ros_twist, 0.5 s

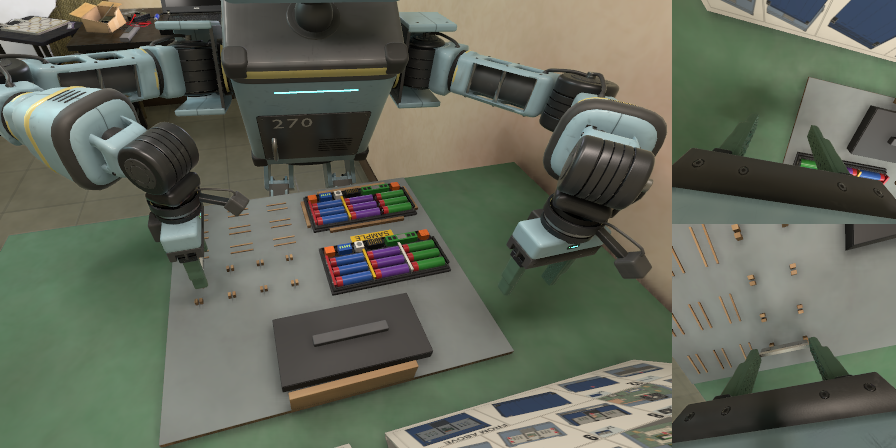R 477 -229 72, 0 0 -100, 99 12 0, 67. L 596 285 99, 0 1 -100, 11 -99 0, 69. Base. Camera 879 -70 546, -70 12 -71, 14 99 3

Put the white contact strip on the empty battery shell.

right_twist: {linear: {x: -0.108, y: 0.232, z: 0.011}, angular: {x: 0.00, y: 0.00, z: 0.00}}
right_gripper: {position: 0.064}
left_twist: {linear: {x: 0.000, y: 0.000, z: 0.000}, angular: {x: 0.00, y: 0.00, z: 0.00}}
left_gripper: {position: 0.069}
cmd_vel: {linear: {x: 0.000, y: 0.000}, angular: {z: 0.000}}
